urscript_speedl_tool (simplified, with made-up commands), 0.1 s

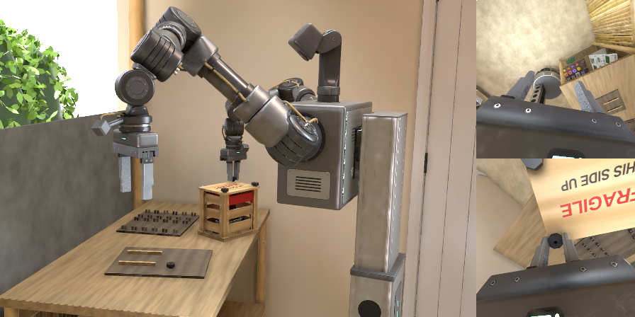R -12 413 2192, 0 100 0, -69 0 -72, 26. L -205 236 1098, 1 100 0, -62 1 78, 80. Base. Camera 618, 0 15 99, 100 -2 0

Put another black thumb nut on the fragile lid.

right: speedl(in_tool([0.000, 0.000, 0.004, 0.03, -0.02, 0.92]), a=5)
right: rq_move(255)
left: speedl(in_tool([0.000, 0.000, 0.000, 0.00, 0.00, 0.00]), a=5)
left: rq_move(70)
set_base([0.000, 0.000, 0.00])
